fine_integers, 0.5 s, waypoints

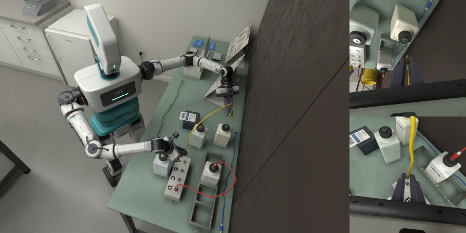R 545 163 188, 6 64 -77, 99 -12 -2, 14. L 535 518 276, 57 -22 -79, 37 93 2, 14. Base. Camera 977 -292 1217, -50 42 -76, 60 80 5
54507,16298,18768,-19354,-17040,-6789,1420,53530,51826,27609,4815,24410,-1393,1398,0,0,0

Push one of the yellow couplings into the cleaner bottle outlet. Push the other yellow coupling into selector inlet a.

54795,16531,14071,-20039,-17536,-6453,24,53716,51630,24771,3502,24986,-1160,22,-22,-2,-1
